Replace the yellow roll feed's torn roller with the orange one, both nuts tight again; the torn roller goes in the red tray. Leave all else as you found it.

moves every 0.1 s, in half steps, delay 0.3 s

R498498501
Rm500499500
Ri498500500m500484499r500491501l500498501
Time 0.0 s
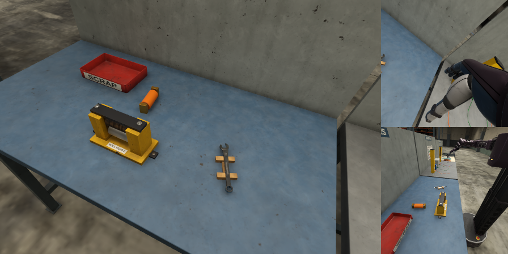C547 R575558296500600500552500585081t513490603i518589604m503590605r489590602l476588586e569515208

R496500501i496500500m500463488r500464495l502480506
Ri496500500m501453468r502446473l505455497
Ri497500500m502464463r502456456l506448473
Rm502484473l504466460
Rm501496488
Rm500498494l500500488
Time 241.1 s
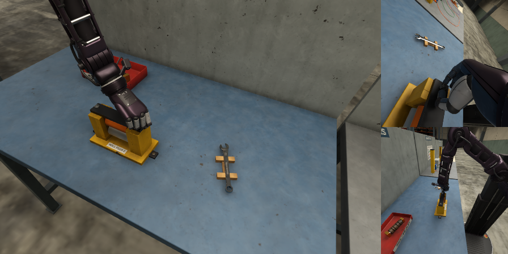C547 R471616357500600500580500440006t514524590i515550592m505536562r492533555l482533550e435508357

R494500500501622502500t501506498i501494497m500500497l500500498
R494500502500624500500r500500498
R496500501500622500500t500507497i501493497m500500497r500500498l500500498
R497500503502622499500r500500498
R499500503502622499500
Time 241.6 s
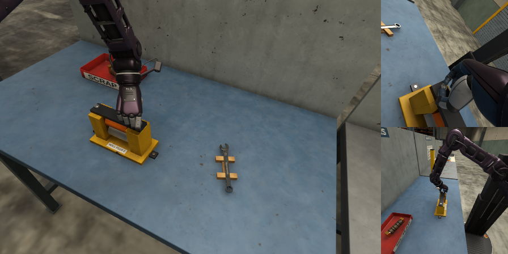C547 R470615357500600500502500400003t515527590i515549591m505536558r492533552l482533547e448513354

R499500503500622500500m500500498r500501498l500501498
R499500503501620502500
R498500501503622501500
R500498500502622499500i501494497m500501499r500501499l500501499
R500498500500622500500
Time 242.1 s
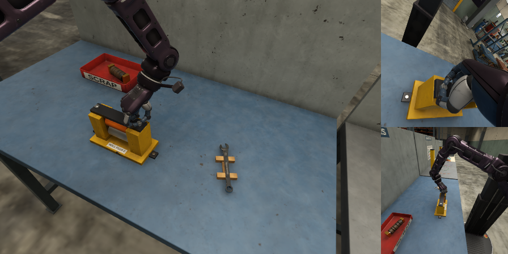C547 R470616358500600500415500447002t514527590i515548591m505536555r492534549l482534545e457518351

R500498500500620500500e530474452
R500498500502620499500m500501499r500501499
R501498497500592500500t501503499i501497499
R499498498t500499500i500501500m500499500r500499500
R498500501500482500500t500497500i500502500m500499501r500499501
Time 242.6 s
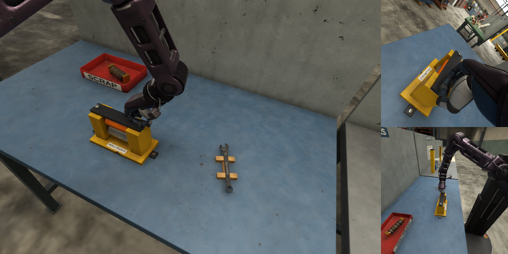C547 R471616358500600500411500546003t514527590i515548591m505537553r492535548l482535543e463514342

R496500501501426497500t500496500i499502499
R494500502501392497500
R494500500499378498500t500501500
R493500498498378501500t500501500i500502500
R494498496498380501500m500500504r500500503l500500502
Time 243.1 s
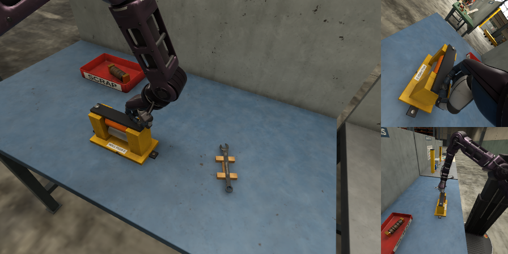C547 R471616358501600501412500547007t514524590i515551591m505537554r492534548l482535543e465512339

R494498496498380501500
R495500497499380498500t501500500m500500504l500500502
R497500497499378498500m500500503r500500502
R497500497499378498500l500500501
R497498497499380498500
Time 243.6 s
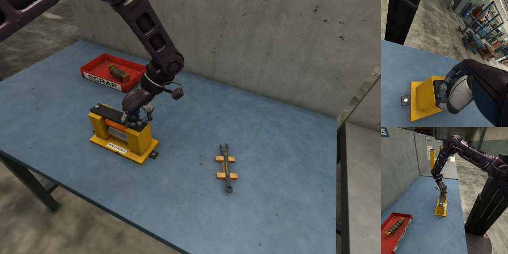C547 R470616358500600500414500448007t514525590i515553591m505537557r492534551l482535545e459517349

R499498496499380498500r500500501
R499498496499380498500l501498502
R499498496499380498500m500500502r500500502
R499498496499380498500l500500501
R501498497499380498500i500499500m500500503r500500502l500500502
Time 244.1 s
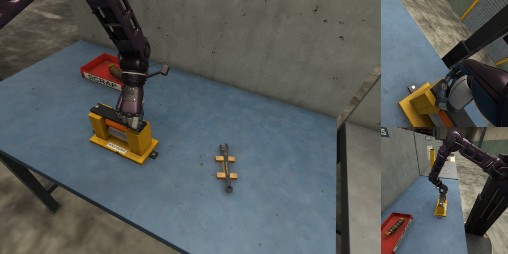C547 R470616357500600500500500400007t515525590i515553591m505537559r492534553l482535546e451514353

R499498498500408500500i500496500
R497498497498454501500
Ri500495500
R500500500500500500500t500501500i500499499
Rt500503499i500497498m500500499r500500499
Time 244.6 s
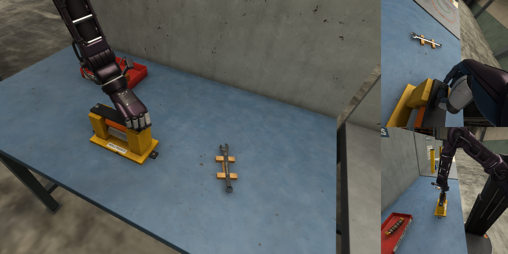C547 R471616357500600500579500438006t515525590i515552591m505536562r492534555l482533549e437508357

Rt501506498i501496497m500500497r500500497l500500498
Rt501506498i501495498
R497498499502510499500t500506498i501494497m500500497l501500498
R497498499502550499500m500500497r499500498l501500498
R497498499500592500500i501493497r499500498
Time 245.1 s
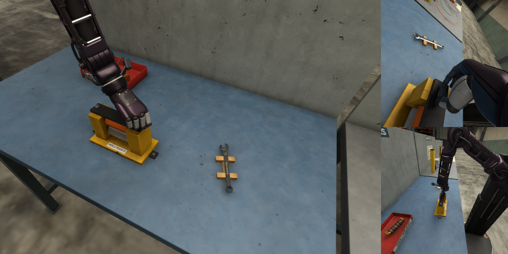C547 R471616357500600500580500440003t515527589i515550591m505536561r492534553l482533549e436508357

R496498499500618500500m500500497r500500498l500500498
R496498499501622502500t501506498r500500498l500500498
R496498499501622502500m500500497r500500498
R496498499501622502500
R496498501500622500500m500500498r500501498l500501498
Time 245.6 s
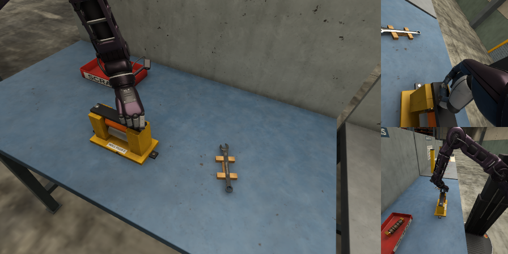C547 R470616357501600501531500405002t514528590i515549592m505536556r492534550l482533546e444511355

R496498501500622500500
R498498501501622502500
R498498501501620502500m500501499r500501499l500501499
R500498500500622500500
R500498500500622500500
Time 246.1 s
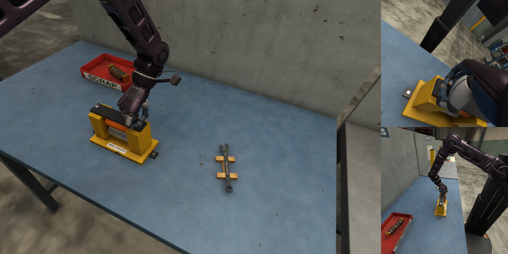C547 R470616358501600500434501425002t514527590i515549591m505536554r492535548l482534543e455517352

R500498500502622499500
R500498500502622499500
R500498500500622500500
R499498498500610500500t501505498i501496498
R499498496500568500500t500501500i500499500
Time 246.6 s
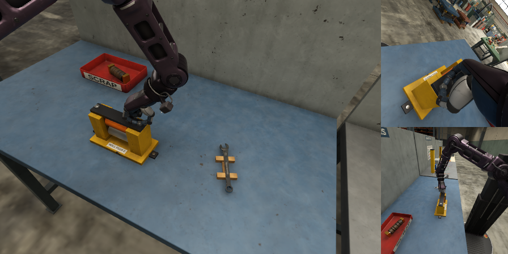C547 R471616358500600500401500517003t514528590i515549591m505537553r492535547l482535543e461516346

R497496499500514500500t500499500i500501500
R496498501500450500500t500496500i499503500
R494500502500404500500i500502499
R493500498500382500500
R493500498499378498500t501501500i500502500m500499502r500500501l500500501
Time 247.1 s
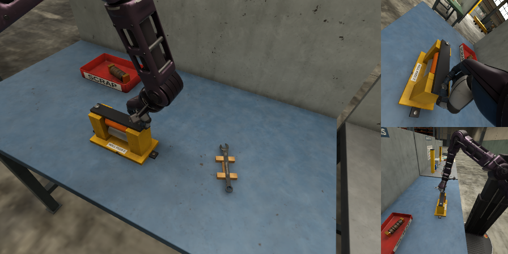C547 R471615358500600500426500567005t514527590i515550592m505537553r492535547l482535543e465511337

R494498496499376498500m500500505r500498503l500498504
R494500496499378498500m500500505r500499505l500499503
R496500495498378501500m500500505r500499504
R497500497498376501500r500500503l500500501
R497498497499378498500l500500501
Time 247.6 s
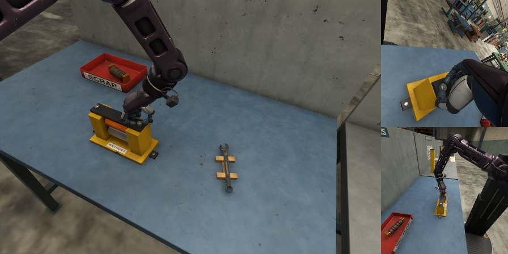C547 R470615358501600501403501475007t514525590i515553592m505537556r492534549l482534545e460517347

R497498497499378498500
R496498495499378498500l501500501
R497498497499376498500
R499498496499376498500
R501498497499378498500l500499501
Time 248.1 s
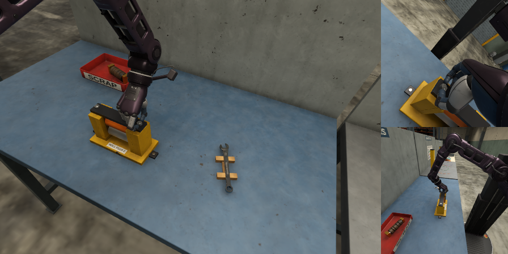C547 R470616357500600500473500404007t515525590i515553592m505537560r492534553l481534547e453516353

R501498497499378498500
R499498498500388500500t499499500i500495500m500500503r500500503l500499503
R496500495500428500500t500499500
Ri501495500
R499498498500498500500i500499499
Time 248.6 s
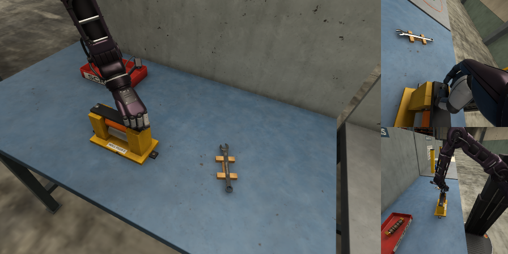C547 R471616357501600500570500428007t515525590i515553592m505537560r492534553l482533548e440509356

R500498500500514500500t500503499i500497498m500500499r500500499l500500499
R500498500502554499500t500506498i501495497m500500497r500500497l500500498
R496500499502594499500t500507498i501494497l501500498
R494500500501616502500t501506498m500500497l501500498
R494502500499622503500t501506498i501494497m500500497r500500498l501501498
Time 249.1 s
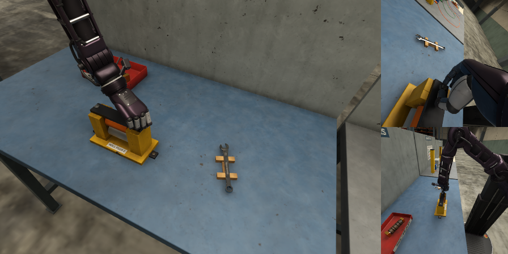C547 R471615356500600500580500440005t515525590i515549591m505537562r492534555l482533550e434508358

R494502502501624502500i501493497r500500498
R494500502501624502500m500500497r500500498l500500498
R496500501501622502500r500500498l500500498
R497500503500624500500
R499502503500624500500m500500498r500500498l500500498
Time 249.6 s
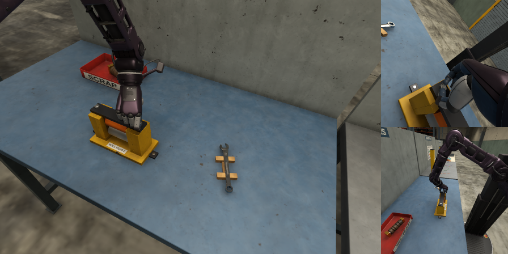C547 R470615357501600500495500400003t515527590i515549591m505537557r492534552l483533547e448513354

R499502503500622500500
R501500502500622500500
R500500500500622500500m500501498r499501499l500501499
R502500499500624500500e532484462
R502500499500622500500
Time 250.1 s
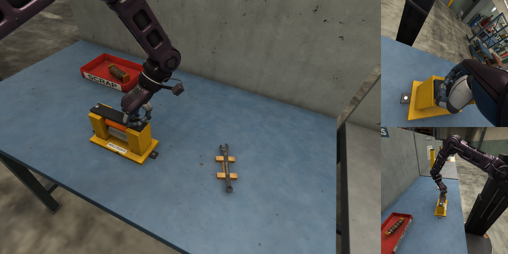C547 R470615358500600500411500454003t515527590i515548592m505537554r492534549l482533544e457518351

R502500499500620500500
R501500497500610500500t500504499i501495498r500501499l500501500
R501500496500568500500t500501499i500499499r500500499l500501500
R499500496499516498500t500499500i500501500r500499500l500499500
R496500499499452498500t500496500i500503499r500499501l500499500
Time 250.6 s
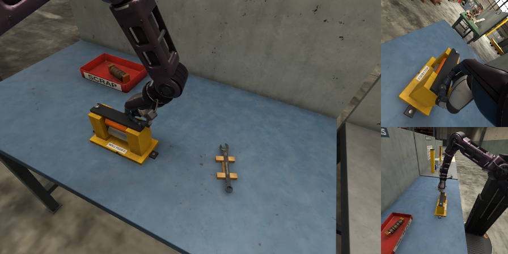C547 R471615358500600501415499553003t515527590i515548592m505538552r491535548l482534543e464513341

R494500502499406498500
R494500500498384501500t500498500
R493500498498378501500t500501500i499502500m500499504r500500502l501500503
R494500496500380500500m500500505r500500503
R494500496499378498500t500501501m500500506r500499503
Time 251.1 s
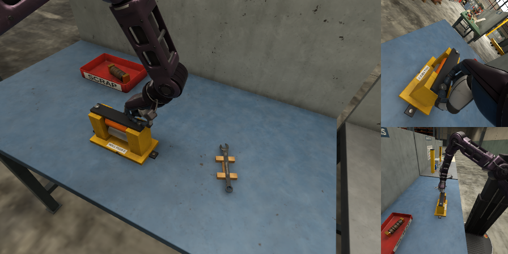C547 R471615358500600501406500534008t514524590i515552591m505538552r492534548l482534543e464513341

R494498496499380498500m500500505r500499503l500499504
R497498497499380498500m500499504
R497500497499380498500r500500502l500499502
R497500497499378498500l500500501
R497498497499380498500m500500501r500500501
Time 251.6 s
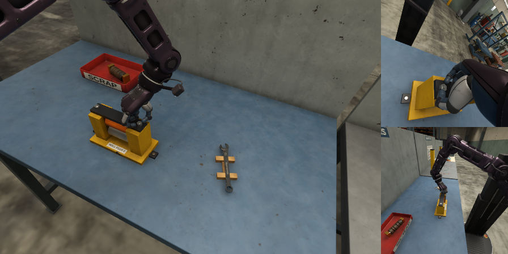C547 R470615357500600501422501438008t514525591i515553591m505537559r492533552l482533548e458517350

R499498496499380498500r500501501
R499498496497380499500
R499498496499380498500r500501501
R501498497499378498500r500500501
R501498497500390500500t500505500i500496501m500500501l500500501
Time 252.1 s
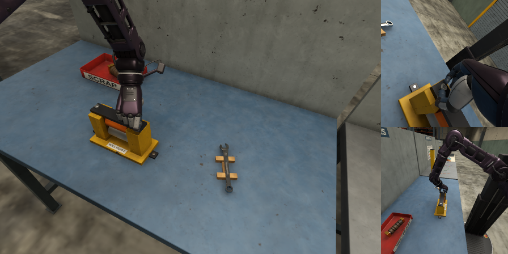C547 R470616357500600501513501401007t514525591i515554591m505536561r492533554l482533549e449513354

R497498497498432501500
Ri501495500
R499500498t500498499i500498499
Rt500500499i501496498l501500499
Rt501503497i501495497m500500498r500500498l501500498
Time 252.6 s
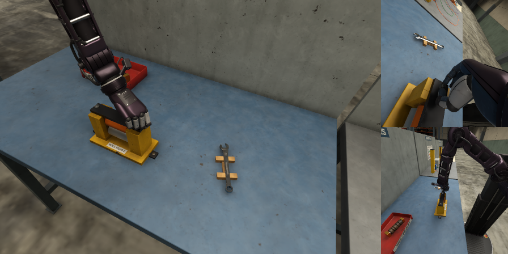C547 R470615356500600500581500441003t515528591i515551593m506536562r492534555l482533550e435508358

R497498499502500499500t501506497i501494497m500500497
Rr500500497l501500498
Rt500506498i501493497m500500497l501500498
Rm500500497r500500498
R500498500499528498500r500500498l500500498
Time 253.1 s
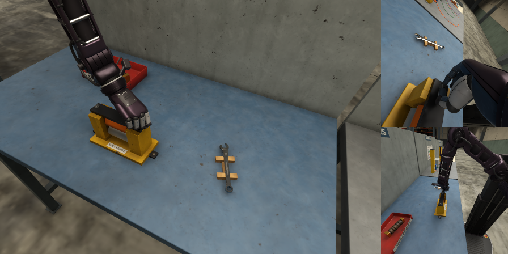C547 R471616356500600500581500442002t515528590i515549592m506536560r492534554l482533548e434508358

R500498500500574500500m500500497r500500498l500500498
R498500501500608500500t501506497r500500498
R496502501501622502500
R496502501501624502500m500500498r500500498l500501498
R496500501501624502500
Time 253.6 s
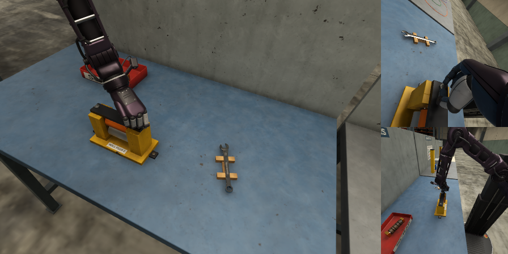C547 R471615357501600501560500420002t513528590i515549592m506536556r492533551l483533546e438509357

R497500503501624502500
R499500503501622502500m500501499r500501499l500501499
R499500503502624499500
R499500503502622499500
R500500500500622500500
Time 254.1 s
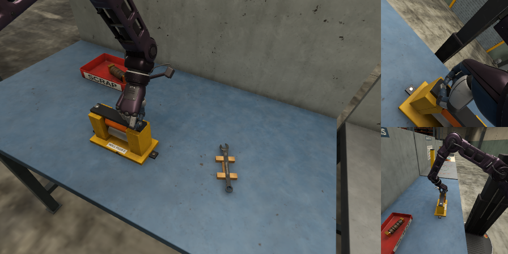C547 R470615357500600500462500407002t514528590i515549592m506536554r492533548l482534544e451515354

R500500500501624502500t502506498r499501499l500501500
R500500500501624502500
R500500500500624500500
R501500497500624500500
R501500497500624500500r500501500
